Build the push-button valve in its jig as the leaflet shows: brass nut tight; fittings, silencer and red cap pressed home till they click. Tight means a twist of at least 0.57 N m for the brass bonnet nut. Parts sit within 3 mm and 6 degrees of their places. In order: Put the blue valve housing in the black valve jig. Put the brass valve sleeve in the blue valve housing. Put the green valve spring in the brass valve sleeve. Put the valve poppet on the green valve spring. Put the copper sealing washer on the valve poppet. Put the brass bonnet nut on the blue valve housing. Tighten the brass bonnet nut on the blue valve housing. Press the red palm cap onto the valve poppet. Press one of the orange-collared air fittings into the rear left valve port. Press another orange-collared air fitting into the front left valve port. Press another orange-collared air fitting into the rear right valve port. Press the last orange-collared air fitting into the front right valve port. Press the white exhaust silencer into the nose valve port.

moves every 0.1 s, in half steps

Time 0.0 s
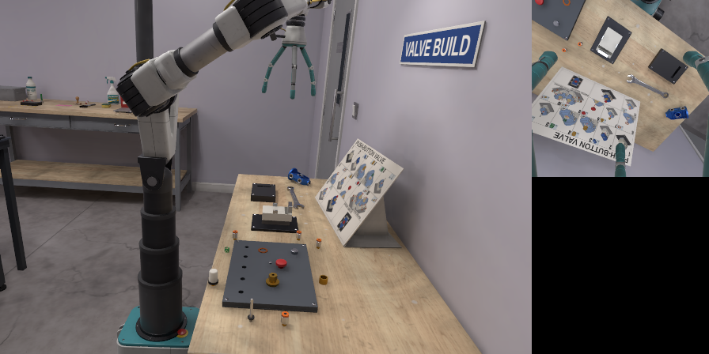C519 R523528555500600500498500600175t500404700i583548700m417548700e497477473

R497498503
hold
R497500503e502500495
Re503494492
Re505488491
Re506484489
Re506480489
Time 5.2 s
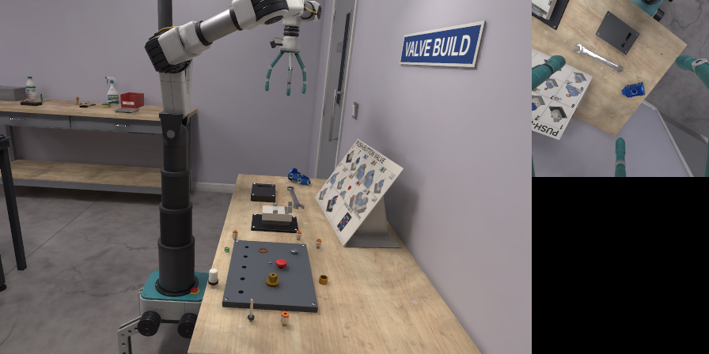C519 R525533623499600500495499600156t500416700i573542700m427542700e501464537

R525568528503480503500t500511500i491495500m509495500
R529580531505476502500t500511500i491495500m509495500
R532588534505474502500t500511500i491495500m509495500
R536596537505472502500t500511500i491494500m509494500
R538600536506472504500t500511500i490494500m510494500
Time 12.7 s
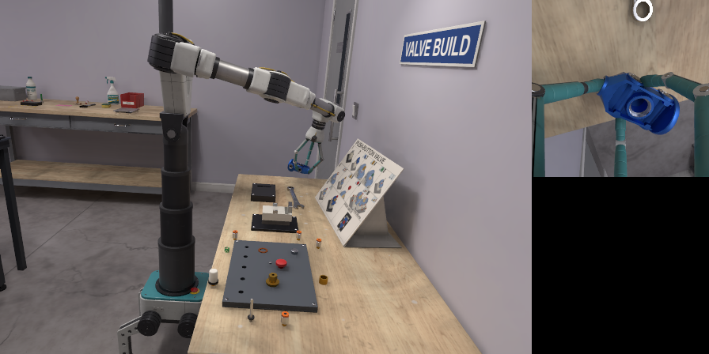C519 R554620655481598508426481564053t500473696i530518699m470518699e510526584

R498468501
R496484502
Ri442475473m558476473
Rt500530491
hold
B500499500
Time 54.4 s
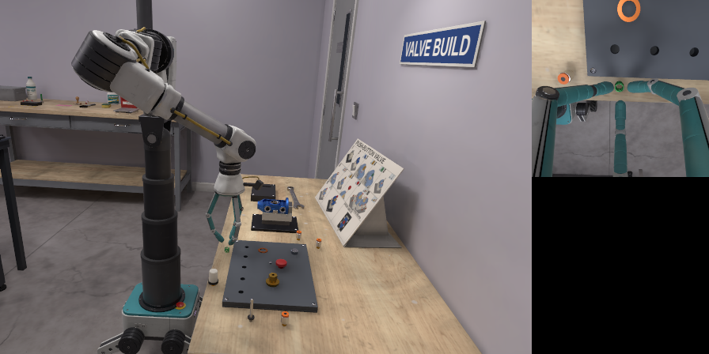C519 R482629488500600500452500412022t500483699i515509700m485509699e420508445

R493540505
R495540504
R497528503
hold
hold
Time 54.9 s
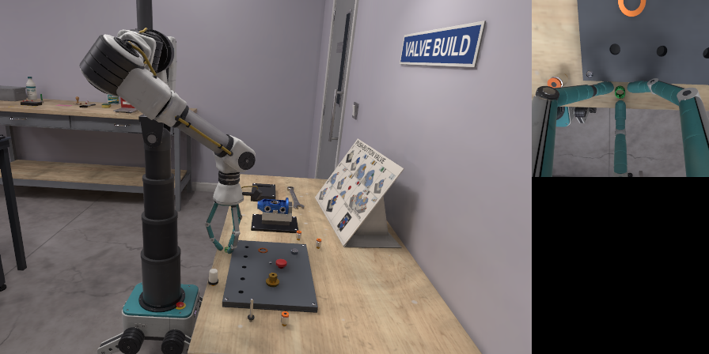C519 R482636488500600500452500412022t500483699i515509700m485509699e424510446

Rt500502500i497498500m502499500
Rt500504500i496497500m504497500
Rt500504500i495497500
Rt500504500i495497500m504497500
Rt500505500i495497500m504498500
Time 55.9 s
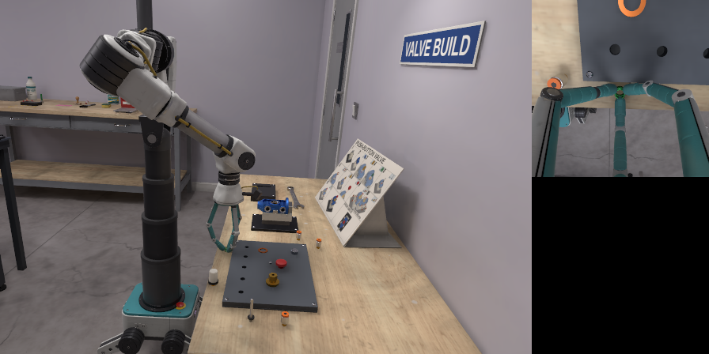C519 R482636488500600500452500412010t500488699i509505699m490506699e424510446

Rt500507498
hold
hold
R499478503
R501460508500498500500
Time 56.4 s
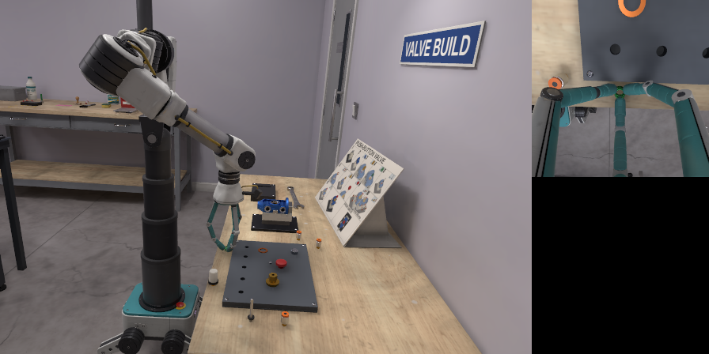C519 R482635488500600500452500412010t500488699i509505699m490505699e423510446

R514446527502494499500
R528444549504486500500e520492502
R550444579507478501500
R570444605511470500500
R580444622513464499500
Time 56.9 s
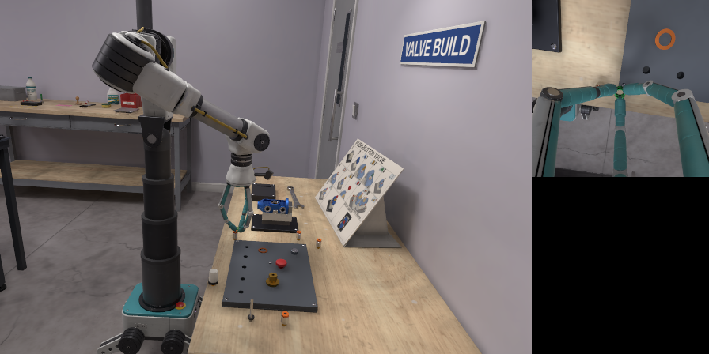C519 R491624501500600505464504407010t500488699i509505699m490505699e429508447

R585442629514462498500
R586440631514460496500e606496539
R586440631515462495500e604494544
R582446628513466494500
R576454618511470495500
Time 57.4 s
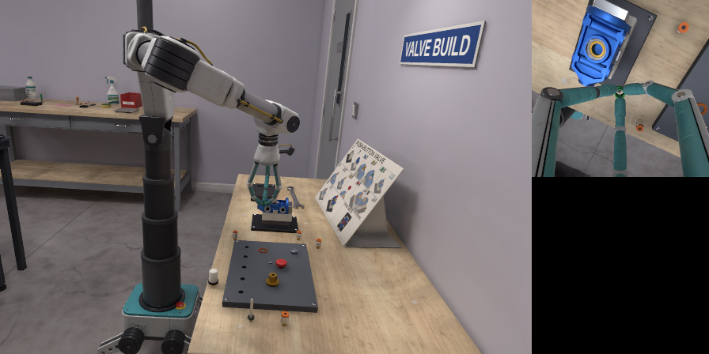C519 R509612528500599514490514401010t500488699i509505699m490505699e452508455

R555480591509478496500
R535504561505486498500
R516514532
R506510515
R500502504501500497500
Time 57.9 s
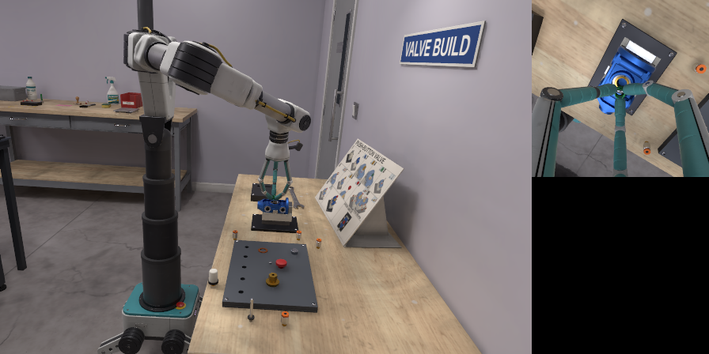C519 R515613538499599517499517401010t500488699i509505699m490505699e463509462

R499500503
hold
hold
hold
R500502504
R502506504
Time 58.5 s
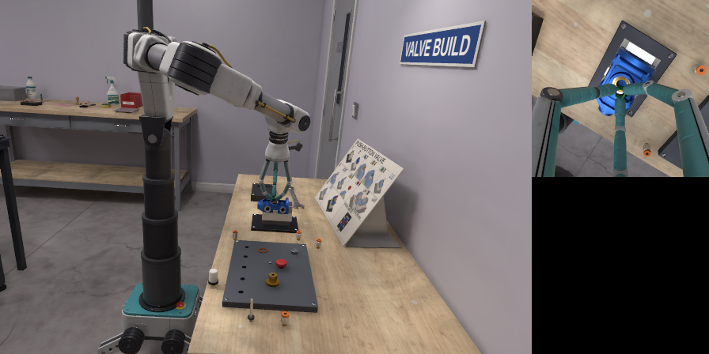C519 R516613538500598517499517402010t500488699i509505699m490505699e463509462

R502508505
R502508505
R501508508
R501508506
R500510504
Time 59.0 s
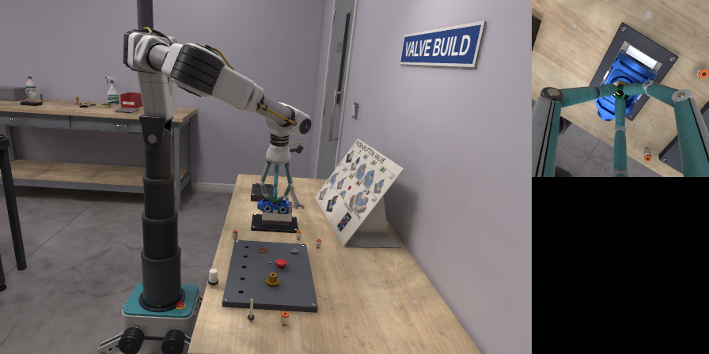C519 R517615539500598517499517402010t500488699i509505699m490505699e464510463

R499508503
R498504501
R497500499
R499498498
R497498499497500499500
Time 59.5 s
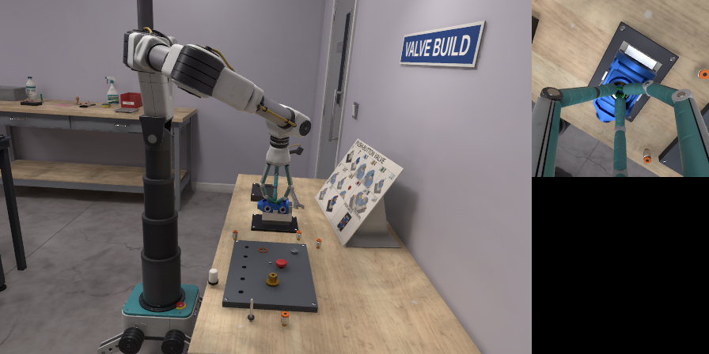C519 R517616539500598517499517402010t500488699i509505699m490505699e464511463

R498498501494500501500
R498498505489500500500
R498498505487500499500
R499498507487500499500
R499498507487500499500
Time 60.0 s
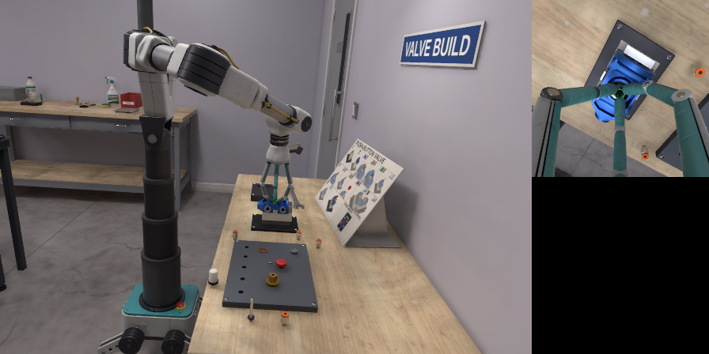C519 R517616539500599510499510401010t500488699i509505699m490505699e467510465

R499498507489500500500
R499500507489500500500
R498500505489500500500
R497500508487500501500e524490520
R497500508489500500500
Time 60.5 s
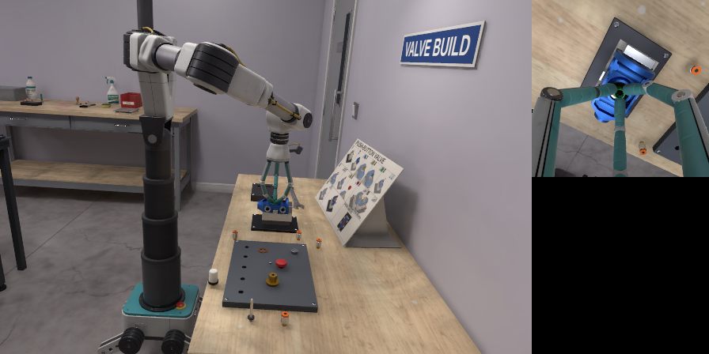C519 R517617539500600502499502400010t500488699i509505699m490505699e472509469

hold
Ri492494497m510494496
hold
hold
Rt500504499i496497498m505497498
Rt500501500i499500500m500501500
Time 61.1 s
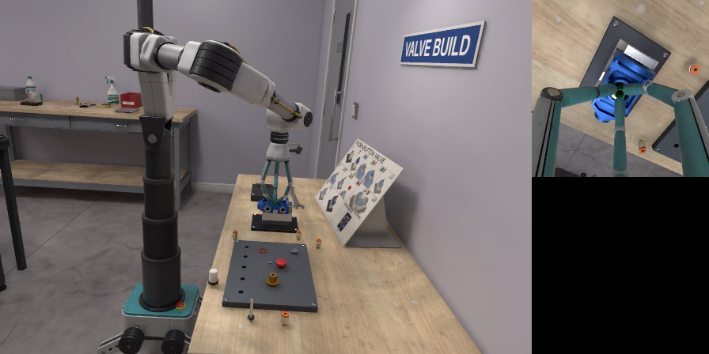C519 R517617539500600500498500400010t500488699i509505699m490505699e474508471

Rt500499500i501501500m499501500
Rt500498500i501501500m498501500
Rt500497500i502501500m498501500
Rt500497500i502501500
Rt500496500i503501500m498501500
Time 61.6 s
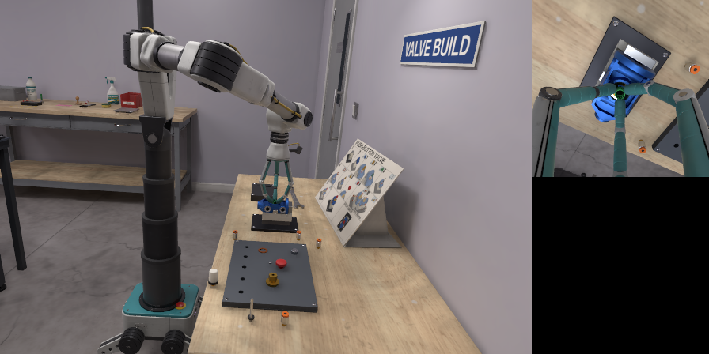C519 R517617539500600500498500400013t500487698i510506699m488506699e474508471

Rt500496501m497501501
Ri503501501
R499496503t500496501m497502501
R497486499500502500500t500495501i503502501
R498470495500506500500i503502501m496502501
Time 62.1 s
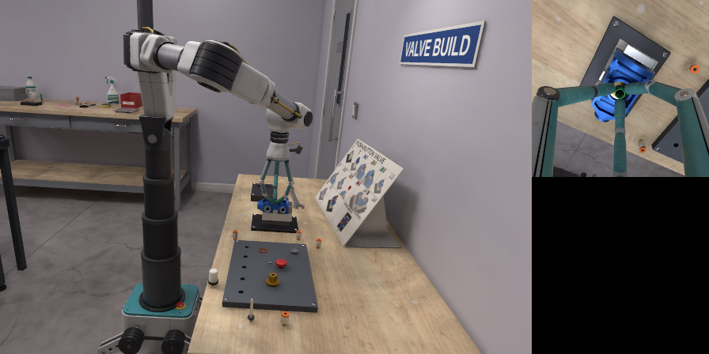C519 R517616539500600500498500400018t500483699i512507699m487507699e473508470

R494464472500520500500t500500501i503501501m498501501
R489470439500544500500t500502500i501500500m500500501
R487482405500568500500t500502500m501500500
R485490382500586500500
R482494370500594500500
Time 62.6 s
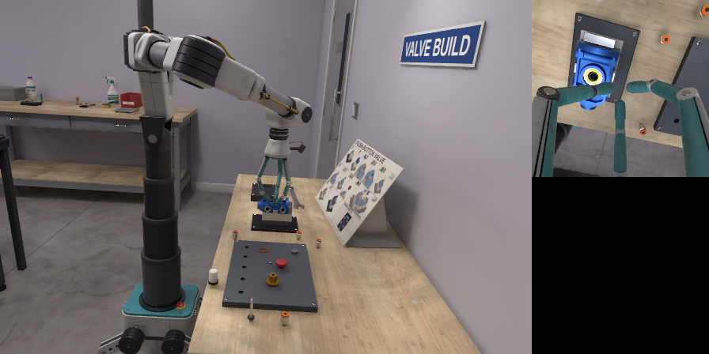C519 R515611526500600500466500406020t500484699i514508699m486508700e463506462

R481496366500598500500
R482498368500600500500e406492450
R482498370498600501500e412492458
R483498372498600501500
R484498374498598501500
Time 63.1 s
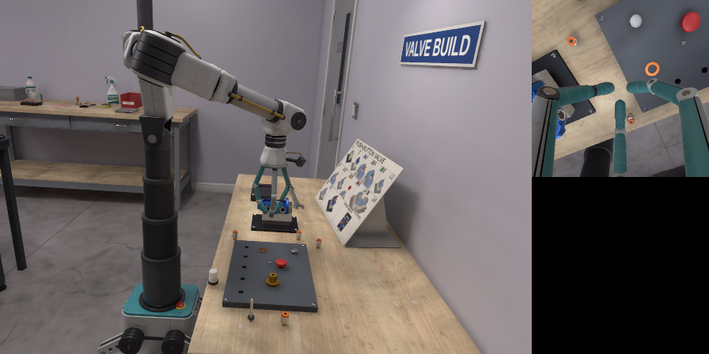C519 R512611498500600501413500451020t500484699i514508699m486508700e444505451

R482498375498600501500
R482496375500600500500
R483496376500600500500
R485496376500600500500
R484496374498598501500
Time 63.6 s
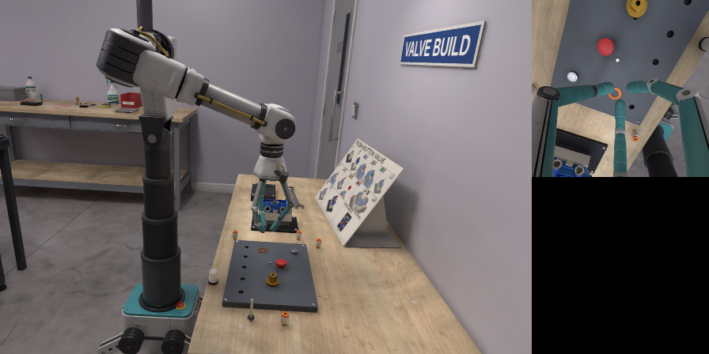C519 R509611472500600501402500520020t500484699i514508699m486508700e430506447

R484496374497598499500
R482496370497600499500
R481496366497600499500
R479496358500600500500
R481496351500598500500
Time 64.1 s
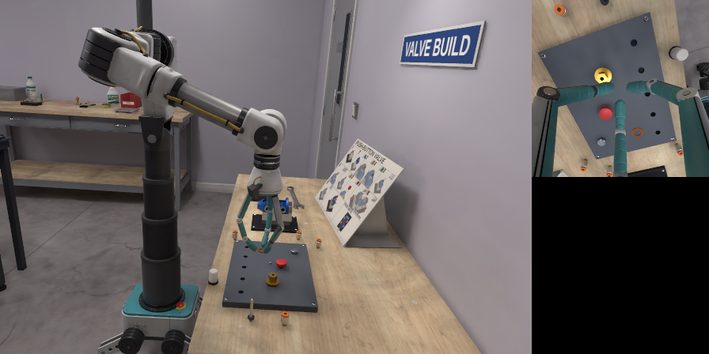C519 R506611444500600500439500580020t500484699i514508699m486508700e422506446

R480500349500592500500
R480506356498586501500
R485516380497570499500
R488526418497548499500
R492528456497528499500
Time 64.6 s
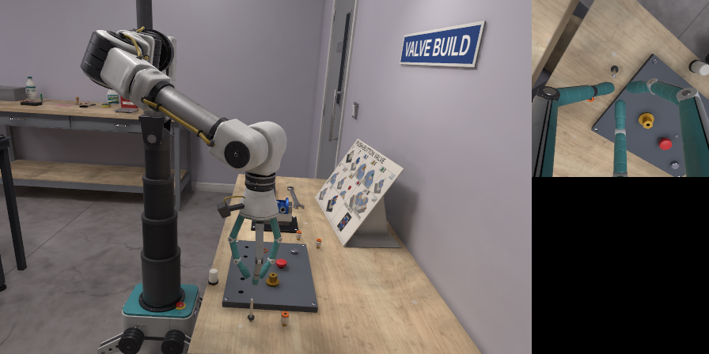C519 R503614417500600501492499600020t500484699i514508699m486508700e424507446

R495518483
hold
hold
hold
hold
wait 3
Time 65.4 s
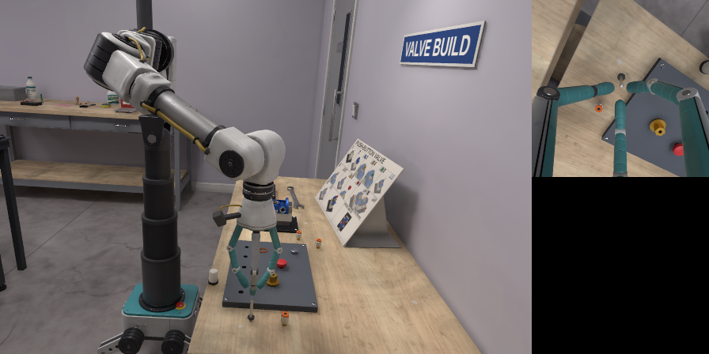C519 R503617414500600500497500600020t500484699i514508699m486508700e425508446

hold
R496512506
R497526508
R497538508
R499540507
R498540505
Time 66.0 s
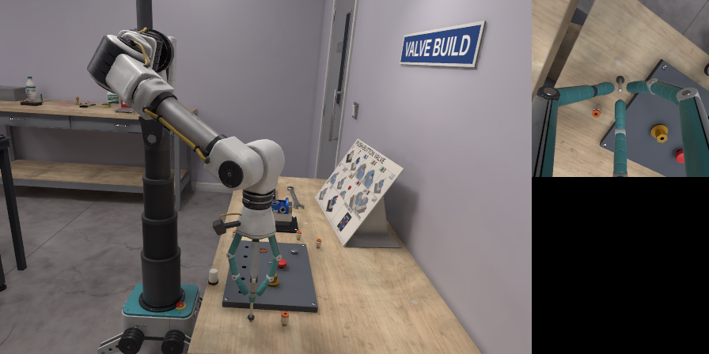C519 R503622414500600500497500600020t500484699i514508699m486508700e427510447

R498536505
R497524503
hold
hold
Rt500502500i498499500m503499500
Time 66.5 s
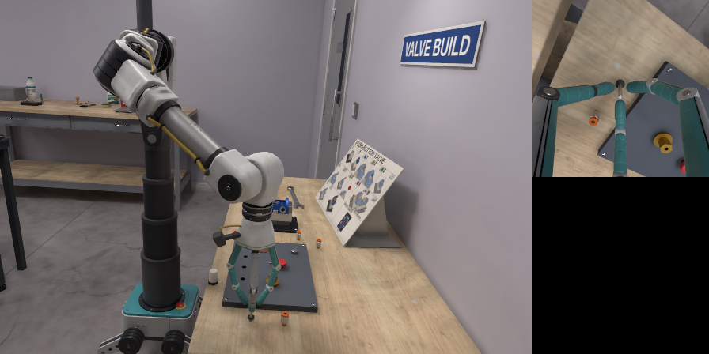C519 R503628415500600500497500600020t500484699i514508699m486508700e429511447

Rt500504500i496498500m505498500
Rt500504500m504498500
Rt500504500i496498500m504497500
Rt500504500i496498500m504497500
Rt500504500i496498500m504497500
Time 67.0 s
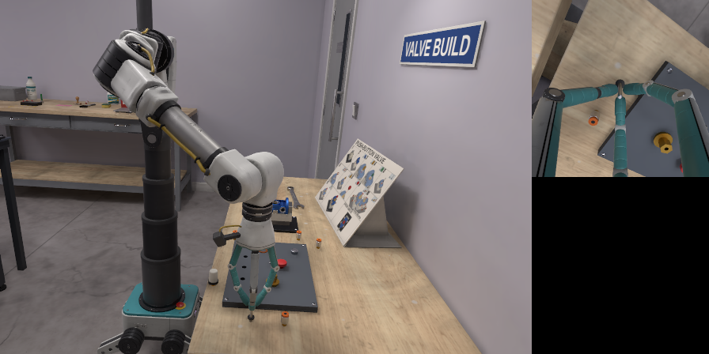C519 R503628415500600500497500600007t500490699i509505699m492504700e429511447

Rt500504500i496498500m505498500
Rt500499500i499500500m501500500
Rt500504498i494496497m506497497
Rt500505498i493495497m507495497
Rt500506498i493496497m507496497
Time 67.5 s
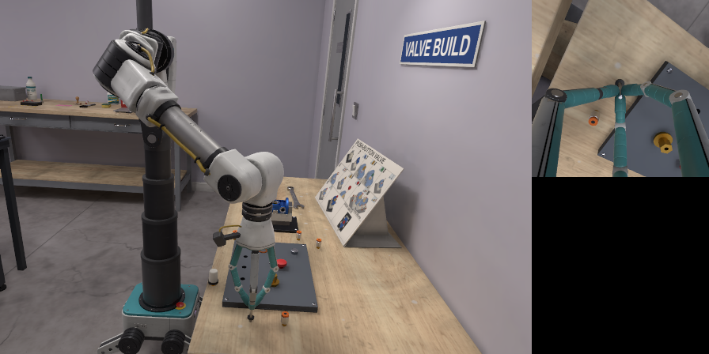C519 R503628415500600500497500600003t500492699i507504699m494503699e429511447

hold
hold
R498478505
R498462510500496500500
R500452524500480500500
R501456541500462500500
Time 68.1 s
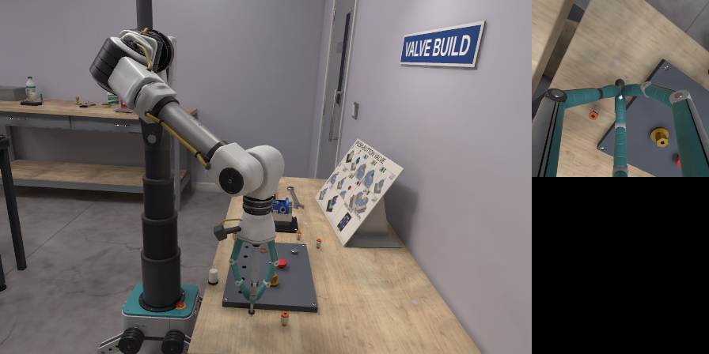C519 R503624416500600500494500600002t500492699i507504699m494503699e427510447

R504464564502440499500
R506472583503422501500
R507476595504410500500
R509478601504404498500
R507478602504402498500
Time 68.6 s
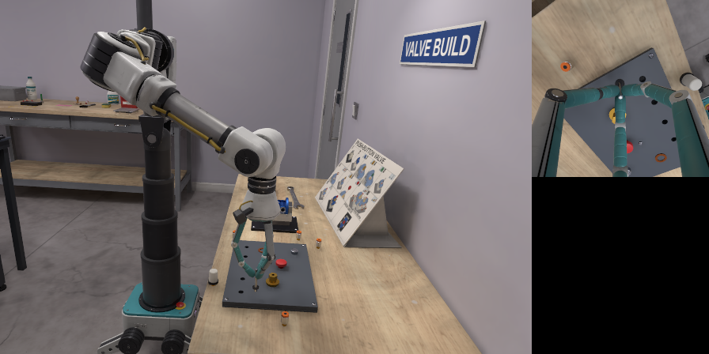C519 R504618431500600502444499583002t500492699i507504699m494503699e424508446

R509478601504402498500
R508478599504402498500
R508480599505402496500
R508480597505402496500
R507480595505402496500
